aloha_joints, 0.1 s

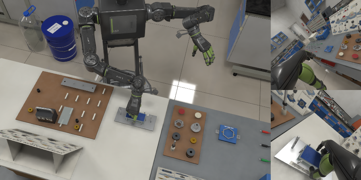R joints 78 1 -87 63 41 -84 89, 608 24 45, 0 1 -100, 92 -39 0, 39, tips 15 11 117, 16 83 118, 6 45 63, -10 43 56, -22 41 51. L joints 12 85 16 134 56 -95 64, 400 422 269, 22 13 -97, -83 -49 -26, 96, tips 15 12 123, 21 -106 124, 4 -106 125, -13 -107 122, -28 -104 102. Torso joints 421. Base. Camera 1397 -103 1510, -55 8 -83, 12 99 2
[0.211, 1.476, 0.277, 2.330, 0.970, -1.662, 1.111, 1.00, 0.015, 0.012, 0.123, 0.021, -0.106, 0.124, 0.004, -0.106, 0.125, -0.013, -0.107, 0.122, -0.028, -0.104, 0.102, 1.355, 0.016, -1.523, 1.105, 0.711, -1.462, 1.551, 0.40, 0.015, 0.011, 0.117, 0.016, 0.083, 0.118, 0.006, 0.045, 0.063, -0.010, 0.043, 0.056, -0.022, 0.041, 0.051, 0.421, 0.000, 0.000, 0.000]

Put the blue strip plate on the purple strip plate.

[0.211, 1.474, 0.278, 2.331, 0.969, -1.663, 1.110, 1.00, 0.015, 0.012, 0.123, 0.021, -0.106, 0.124, 0.004, -0.106, 0.125, -0.013, -0.107, 0.122, -0.028, -0.104, 0.102, 1.355, 0.016, -1.523, 1.106, 0.710, -1.463, 1.552, 0.42, 0.016, 0.009, 0.119, 0.016, 0.083, 0.118, 0.006, 0.045, 0.065, -0.010, 0.042, 0.058, -0.022, 0.041, 0.052, 0.421, 0.000, 0.000, 0.000]
